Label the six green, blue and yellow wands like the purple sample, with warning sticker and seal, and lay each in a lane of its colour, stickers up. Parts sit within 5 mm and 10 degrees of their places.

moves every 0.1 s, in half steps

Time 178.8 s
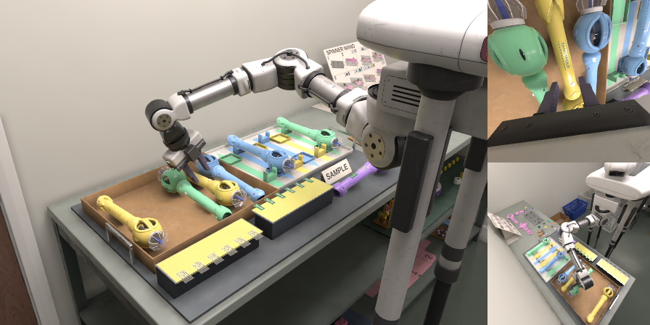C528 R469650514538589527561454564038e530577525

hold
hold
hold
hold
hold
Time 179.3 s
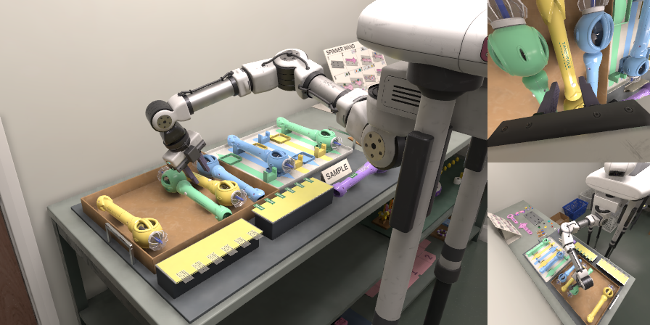C528 R469650514537589527561455565038e530577525

R510520506
R518538512
R520544514
R516536512500502498500
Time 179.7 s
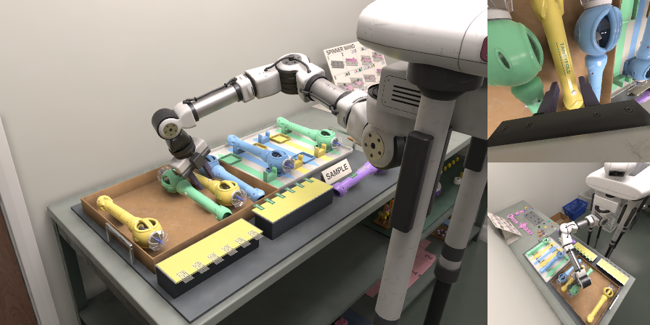C528 R472658517538589527562455564038e532580527

R510522506
hold
R500500500
R500500500500500502480
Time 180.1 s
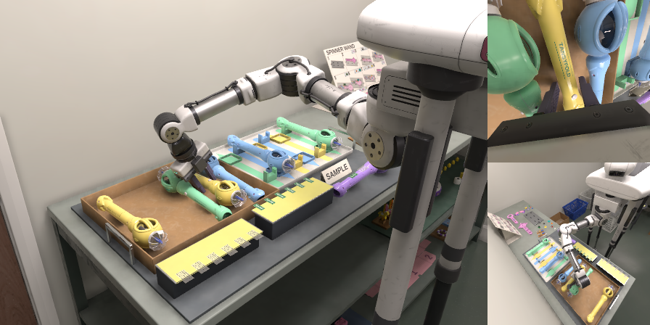C528 R473660517538589526562454564038e533582527

hold
R500500500500500500500
hold
hold
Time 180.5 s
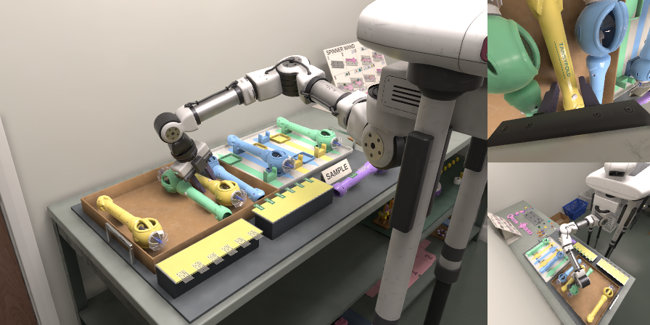C528 R473660517538589526562455564038e533582527

hold
hold
hold
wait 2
R500472500e502480498
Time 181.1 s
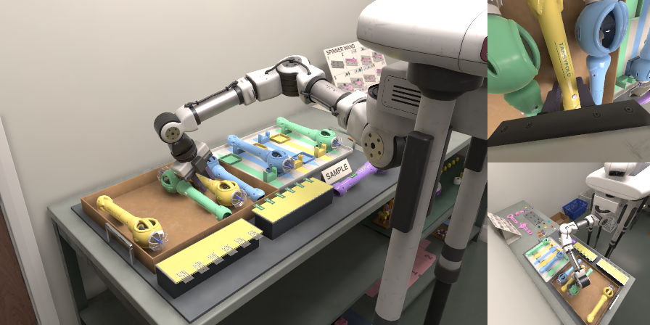C528 R473660517538589526562455564029e533582527

R500442500e508464498
R502410504498504502500e520450500
R510398510494514506500e536446506
R528422524486538518500e572464525
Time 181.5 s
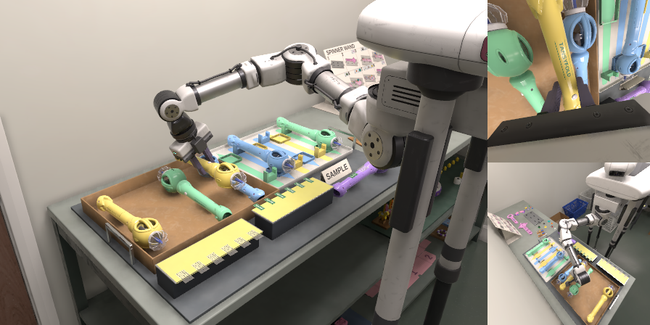C528 R473646517537590525564456563029e537572528

R544460540480562530500e610494545
R552488554480576538500e632506547
R554498558486582538500e642508537
R556500562494584534500e638506523
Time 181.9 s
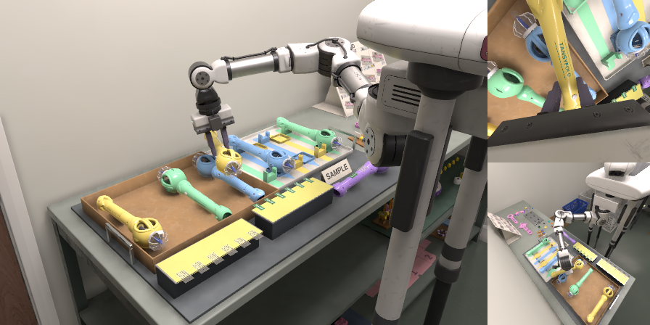C528 R484638528517599498596484523029e564572536

R559500566500584530500e634506511
R563500572504586526500e626500499
R565500576506588522500e614492489
R567500577508588518500e600484481
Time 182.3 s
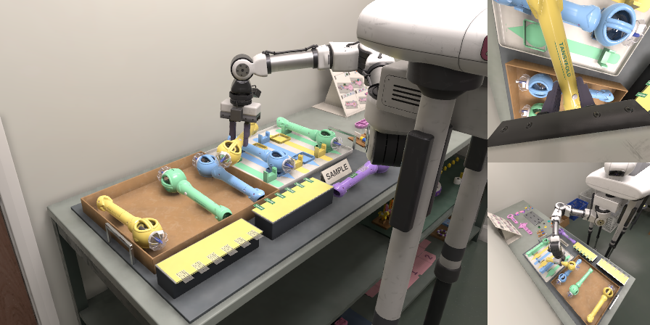C528 R498638543494600497591505460029e591572536

R569500577512588514500e586478475
R569498579516588512500e572476473
R571498579520586512500
R571498579524586510500e554496480
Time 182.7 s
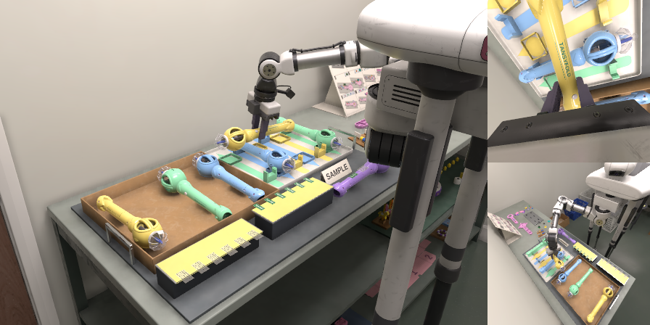C528 R513638559487598516548520415029e607567531

R571500579530584508500e540502486
R571498577538582504500e524510494
R573496577544580498500e502502500
R573494571550576492500e472476502
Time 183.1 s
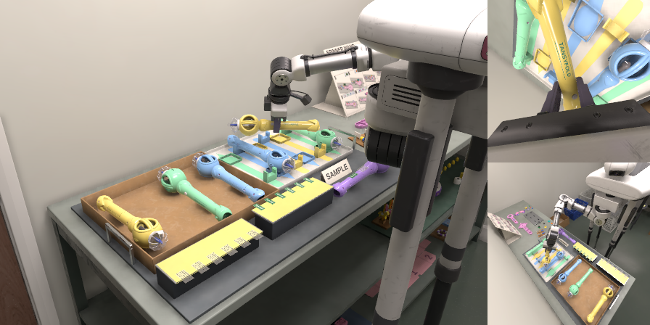C528 R528638576503589545491545411029e613568529

R573492569552572486500e446460506
R570490563554568476500e418476519
R568492559554564468500e406500527
R558518548548556466500e406532533
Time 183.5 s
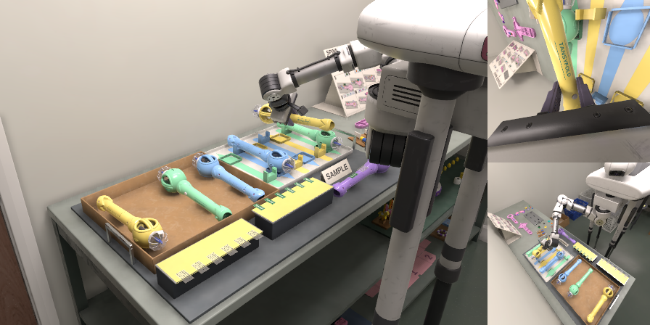C528 R544636590544563564465578448029e598564532

R546544536536546470500e418556533
R526560518520526482500e442562526
R508558506508510492500e468548516
R500538498
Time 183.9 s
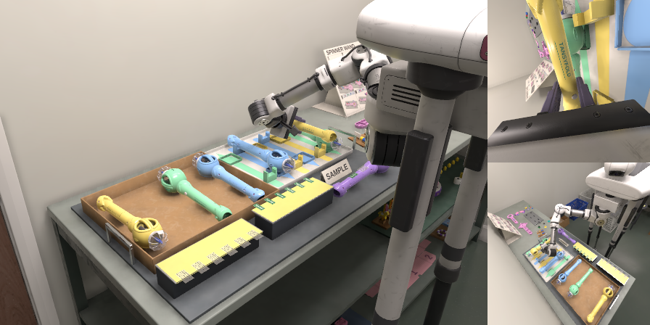C528 R550647595566544561468590470029e586575538

hold
R500502498
R500500500
hold
hold
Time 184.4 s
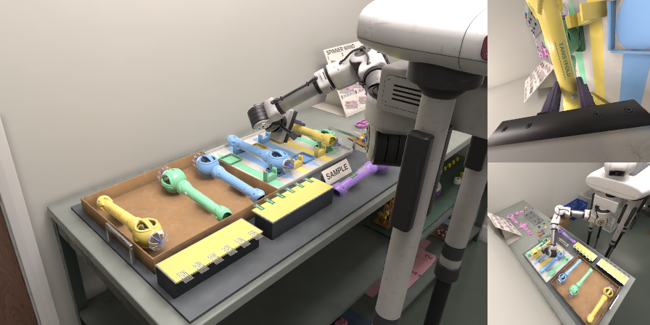C528 R550649594566544561468590470029e586576538

hold
R500520500
R502538500
R502542500
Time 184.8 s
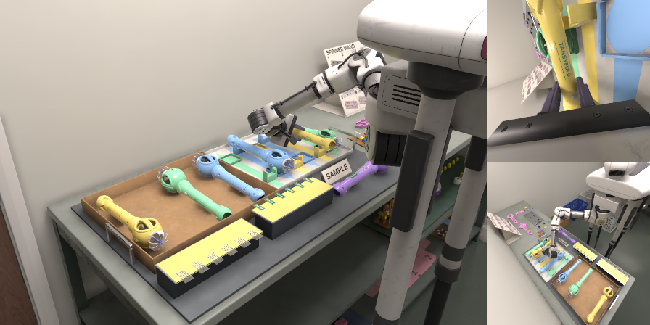C528 R550653594566544561468590470029e585579539

R500530500500500502510
R500516500500500502508
R500506500
hold
hold
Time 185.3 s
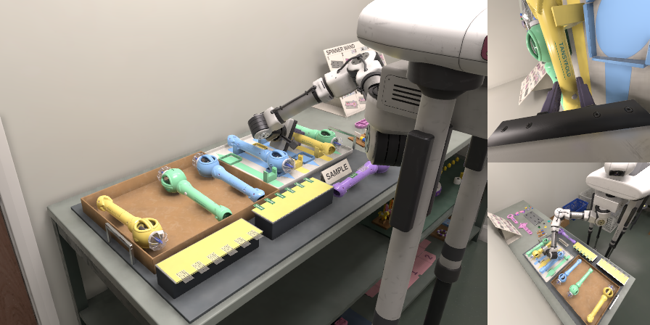C528 R550657594565544561467590470029e585582539

hold
hold
hold
hold
hold
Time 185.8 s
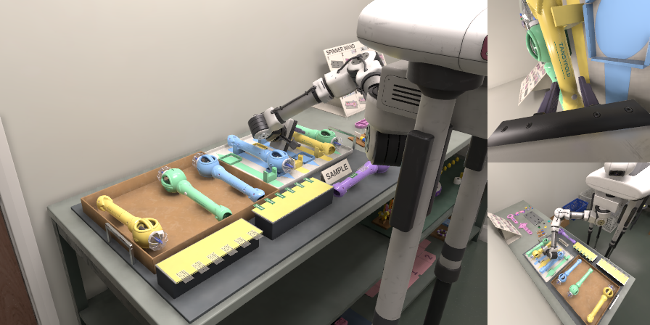C528 R550657594565544561467590470037e585582539

R498500500490500510500
R498502498476500524500e538484494
R500502498464502538500
R500502498456502546500
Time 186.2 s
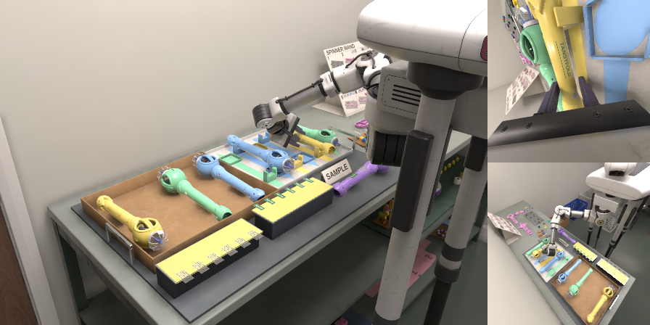C528 R550658594560558555457581460037e593580538

R498502498454500548500
R496500498454498550500e574512481
R494500498454500550500
R496500498454500550500
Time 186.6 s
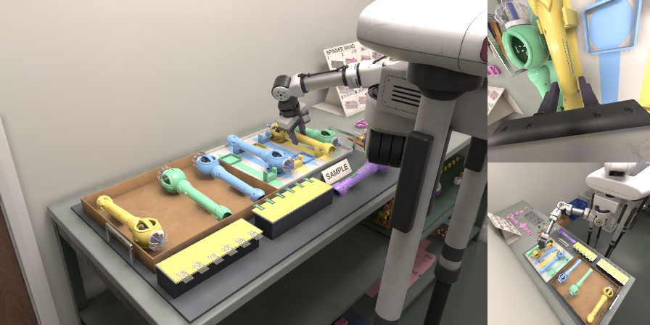C528 R549658594528592526432538437037e609583534

R496502498454500550500
R498502496452500548500e528550492
R496500496452500548500
R496498496456500548500
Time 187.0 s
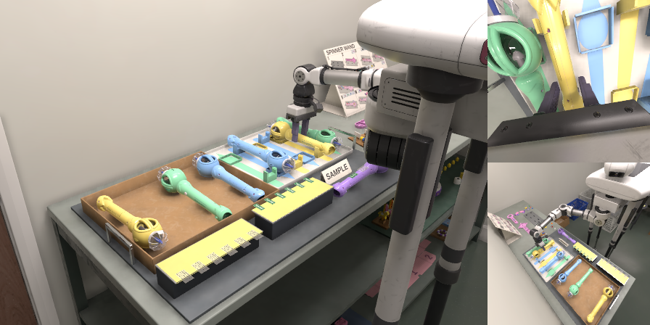C528 R549658593492599492427488433037e615594532

R498498498462500540500
R498500498472500530500
R496500498484500516500
R498500498494500506500
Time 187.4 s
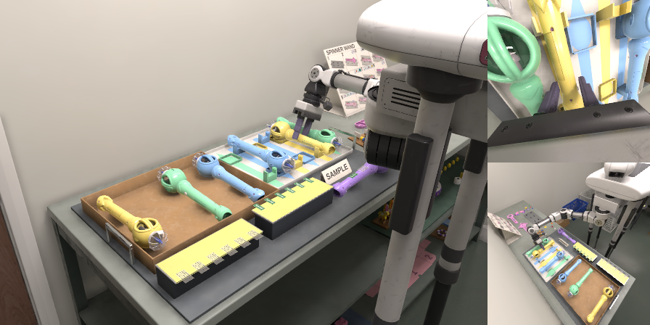C528 R548658592469591473433459438037e614603532

R500500500e498496500
Re498490502
hold
hold
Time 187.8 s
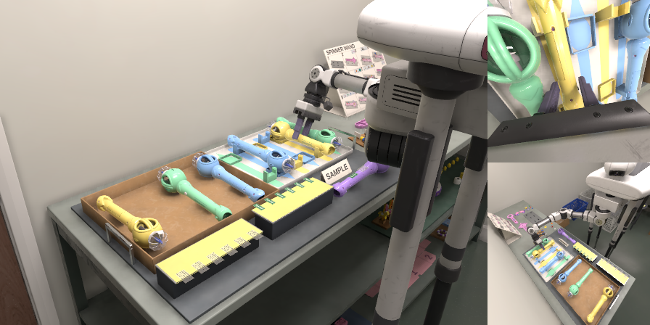C528 R548658592468590471434457439037e614602532

hold
hold
R500502498
R500504498500502500480
R502504498
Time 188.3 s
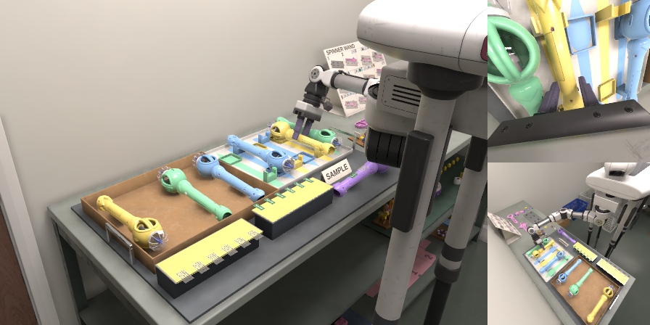C528 R548658592469591471434458439037e614602532

hold
hold
hold
hold
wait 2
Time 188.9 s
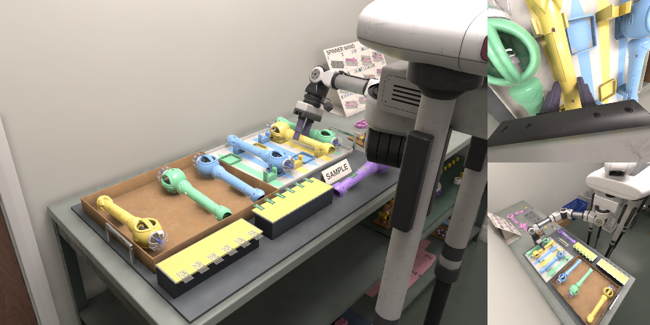C528 R548658592468591472433457439031e615602532

R500500500508500490500
R500498502520500478500
R502498502530500466500
R504498502538500460500
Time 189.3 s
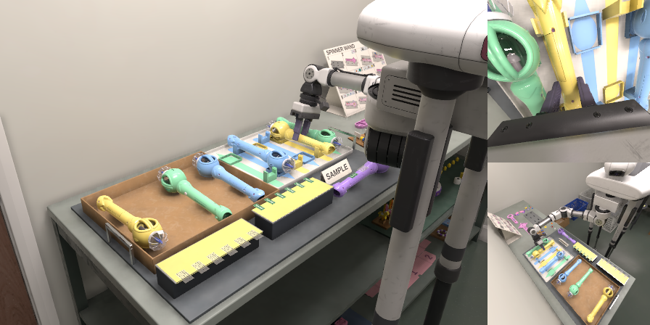C528 R549658592483597484428476435031e615597532

R504498502542500456500e494438502
R502496504542500456500
R502494504542498456500
R502496502542498456500
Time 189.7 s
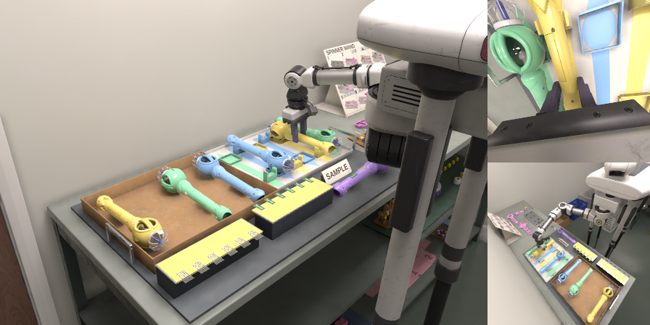C528 R549657593516598514428521434031e612585533

R502498502544498456500e450456512
R502496504544500456500
R502496504542500456500
R502498502542500456500
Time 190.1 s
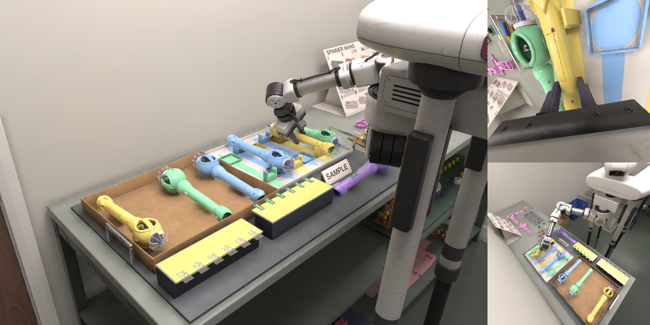C528 R550657594546578542442562447031e600578536

R502500502542498456500e422496515
R502500502540498460500
R502500500530500468500
R502500500520502478510
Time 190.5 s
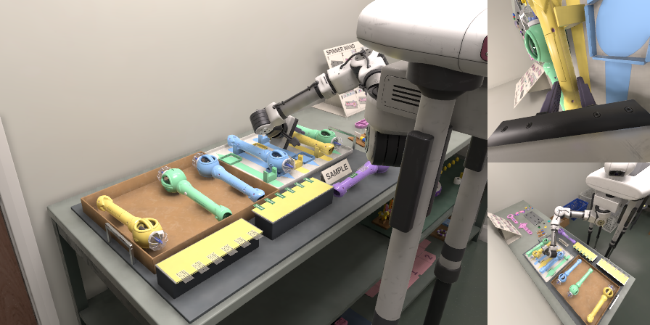C528 R550657594564548561465588468031e586580539

R500500500510500490506
R500500500
hold
hold
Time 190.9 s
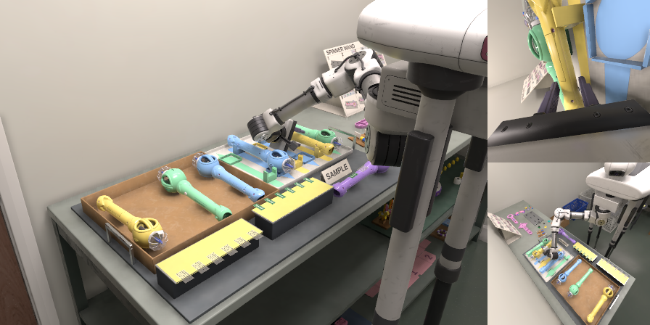C528 R550656594566542563469591472037e583581539

hold
hold
hold
R482490482
R466472466
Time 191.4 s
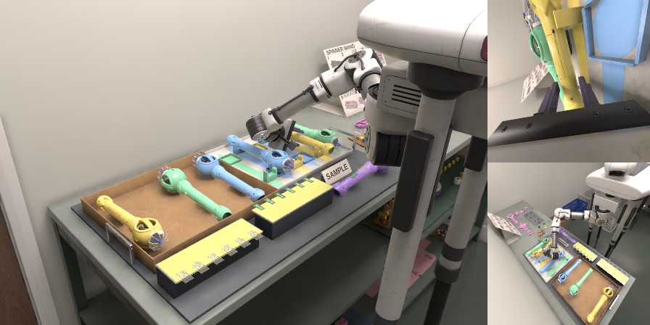C528 R548655592566542563469591472037e583581539

R464436466e486462494
R470410472496496502500e502436486
R454424460482476514500e530428480
R428460441468454526500e556442480
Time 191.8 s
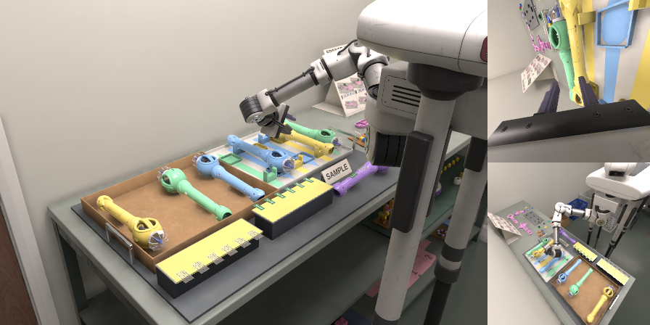C528 R538640584555552566467586460037e584569536

R409488425456440530500e566464481
R399506415448434528500e572514493
R397510409448430522500e560540502
R397508407452428516500e536536504
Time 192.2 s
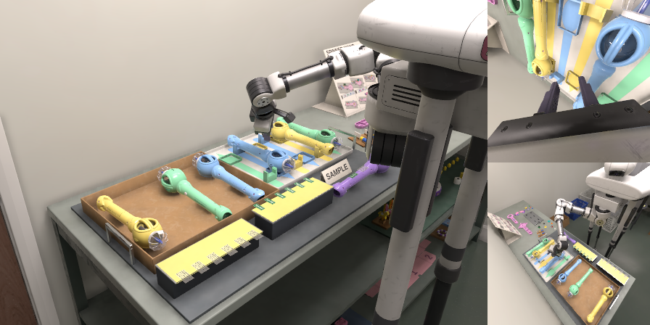C528 R520640568516578560479562425037e597569534

R399508403456428508500e508526506
R401506401460428502500e484526510
R401506403466426498500e462524512
R405504403472426496500e448526514
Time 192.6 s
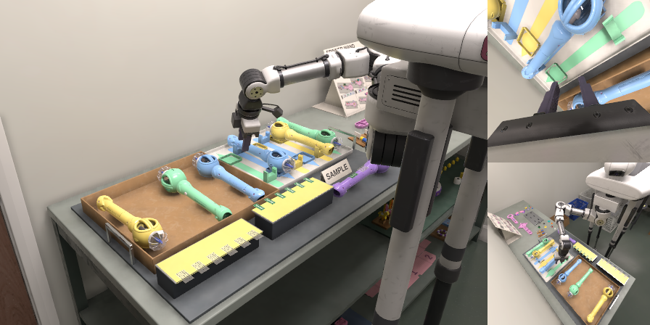C528 R499641548489593535523537410037e594574536

R407504403478428494500e434526515
R409502405482428492500e424524513
R411502407486428492500e412518507
R411500407490428494500e410518503
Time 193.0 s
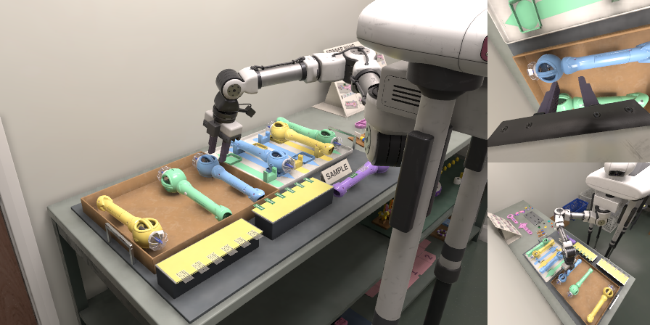C528 R477642525481598511573522435037e578578539

R411500407494428496500e402520497
R413502407496430496500e400522491
R413502409496430494500e396520483
R413500409496428494500e390516473
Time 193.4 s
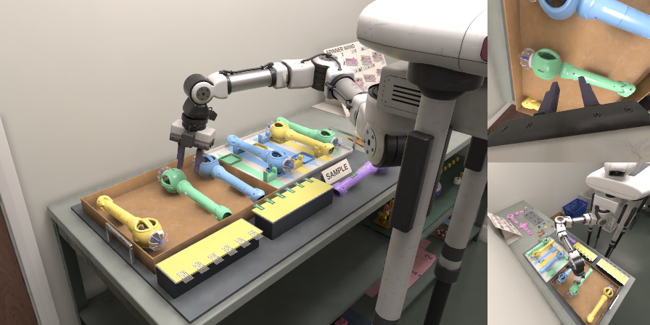C528 R458642506483599497597516480037e556583537

R415500409498428494500e386516463
R417502409500428492500e382516451
R417502411500428490500e380508437
R417500413502430488500
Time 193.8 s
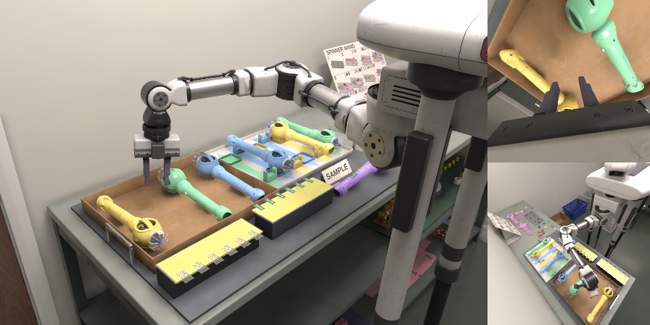C528 R442642489492599490596510526037e531585527

R417502415506430486500
R423510421508432488500e387508397
R446532442506452492500e423514421
R472548470504474496500e460518454
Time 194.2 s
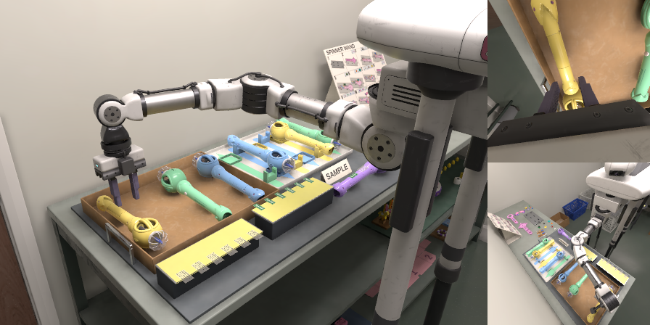C528 R426646472507600494574499568037e508587507

R490538492e486518484
R496516500502496500500
hold
hold
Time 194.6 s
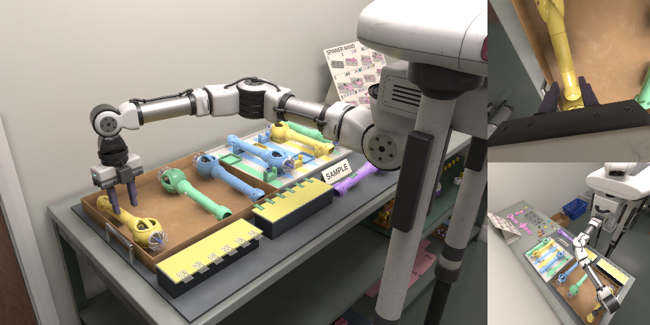C528 R425650471507600495571498570037e506590504

hold
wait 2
R502522500
R502542498
R502550498
